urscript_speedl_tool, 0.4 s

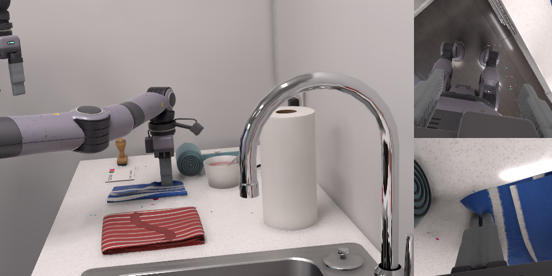R -132 451 1461, 0 100 0, 6 0 -100, 2. L -487 184 1402, 0 100 0, 77 0 -64, 94. Camera 465, -2 23 97, 100 7 0

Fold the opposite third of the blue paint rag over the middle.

speedl(in_tool([-0.012, 0.065, -0.063, 0.32, -0.01, -0.24]), a=5) # right
rq_move(254) # right
speedl(in_tool([0.000, 0.000, 0.000, 0.00, 0.00, 0.00]), a=5) # left
rq_move(0) # left
